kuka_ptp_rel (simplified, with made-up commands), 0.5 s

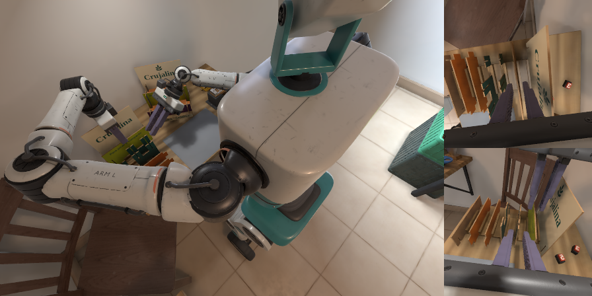R joints 45 -2 -45 66 -109 63 -53, 510 187 112, 2 82 -57, 100 -2 0, 22. L joints 95 41 -107 75 -83 78 -59, 554 291 127, 0 0 -100, 100 -2 0, 22. Torso joints 367. Base. Camera -41 295 772, 37 -32 -87, -72 -70 -4

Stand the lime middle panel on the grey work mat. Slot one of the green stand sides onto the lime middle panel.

R: PTP_REL {A1 0.32, A2 -3.14, A3 -1.07, A4 -4.73, A5 -0.46, A6 -2.42, A7 -1.61}
L: PTP_REL {A1 -2.59, A2 -0.41, A3 -0.44, A4 -0.91, A5 -1.06, A6 -2.52, A7 -0.25}
